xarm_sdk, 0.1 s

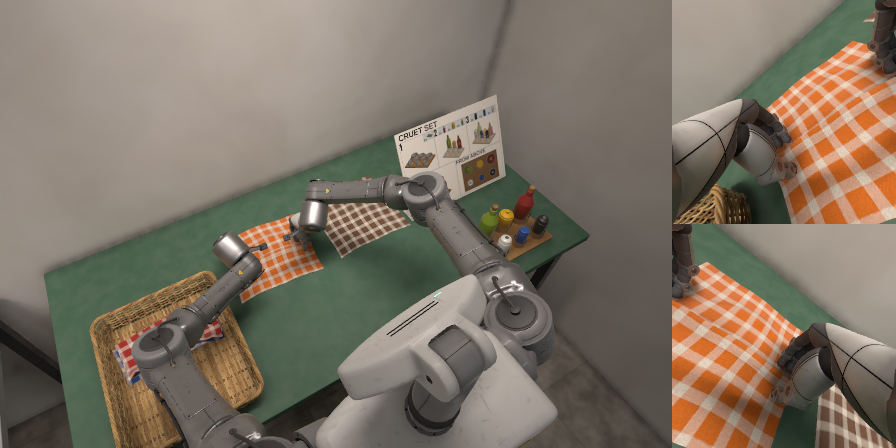R 760 -117 18, -10 1 -100, 99 -6 -10, 32, tips 15 27 134, 24 75 135, 6 76 135, -12 76 131. L 774 89 19, -10 1 -100, -99 7 10, 32, tips 15 -27 134, 25 -74 135, 7 -76 136, -11 -75 131. Base. Camera -41 192 1165, 55 -30 -78, -50 -87 -1
right.set_servo_cartesian([760.3, -117.2, 18.4, -174.5, 0.0, 86.3])
right.set_gripper_position(265)
right.move_thumb(14.7, 27.1, 134.0)
right.move_index(24.3, 75.1, 135.1)
right.move_middle(6.3, 76.3, 135.4)
right.move_ring(-11.6, 75.7, 131.0)
left.set_servo_cartesian([773.5, 88.9, 18.8, 174.5, 0.1, -94.0])
left.set_gripper_position(265)
left.move_thumb(14.6, -26.6, 134.4)
left.move_index(24.6, -74.1, 135.2)
left.move_middle(6.7, -76.4, 135.6)
left.move_ring(-11.4, -75.1, 131.3)
base.move(0.0, 0.0, 0.0)

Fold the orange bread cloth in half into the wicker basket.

right.set_servo_cartesian([757.0, -116.8, 15.3, -173.8, 0.0, 86.3])
right.set_gripper_position(242)
right.move_thumb(14.5, 27.0, 134.0)
right.move_index(24.6, 74.5, 134.8)
right.move_middle(6.3, 70.3, 135.4)
left.set_servo_cartesian([771.3, 89.1, 15.8, 173.9, 0.0, -93.9])
left.set_gripper_position(249)
left.move_thumb(15.0, -26.2, 134.4)
left.move_middle(6.7, -71.4, 134.6)
left.move_ring(-11.4, -75.5, 131.3)
base.move(-0.1, 0.2, 0.0)
